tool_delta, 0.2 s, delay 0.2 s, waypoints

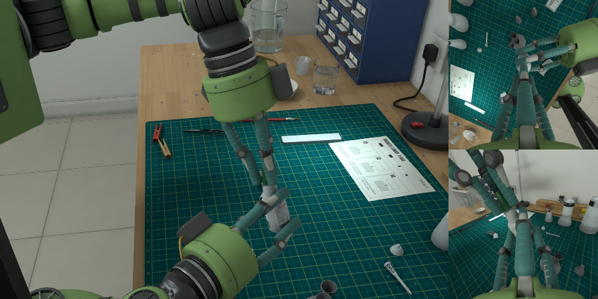R 69 431 472, 69 -6 72, 63 -45 -64, 41. L 50 381 488, 29 93 -24, -55 -4 -83, 15. Camera 623, -1 57 82, 100 1 0

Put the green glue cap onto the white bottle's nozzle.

R500500500501500500497 L500500500501500533513
